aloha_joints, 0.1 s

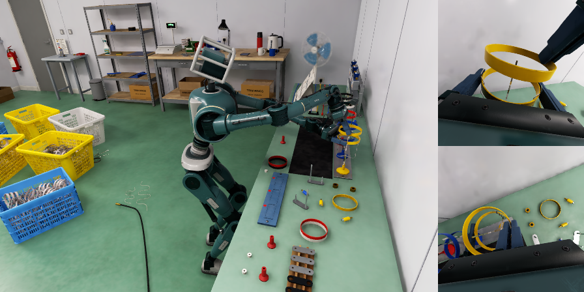R joints 102 12 -93 48 72 -85 59, 693 -167 262, 43 -24 -87, -41 -91 5, 4. L joints 74 2 -83 52 -14 -10 89, 719 -121 199, 77 -63 -9, -63 -77 1, 106. Torso joints 362. Base. Camera 224 -1456 887, -11 87 -47, 99 9 -6
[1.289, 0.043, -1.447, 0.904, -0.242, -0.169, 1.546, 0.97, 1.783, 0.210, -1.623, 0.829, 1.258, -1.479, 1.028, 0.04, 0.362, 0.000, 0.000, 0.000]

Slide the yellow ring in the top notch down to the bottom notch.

[1.254, 0.032, -1.409, 0.883, -0.280, -0.153, 1.534, 0.89, 1.783, 0.210, -1.623, 0.828, 1.258, -1.479, 1.027, 0.00, 0.361, 0.000, 0.000, 0.000]
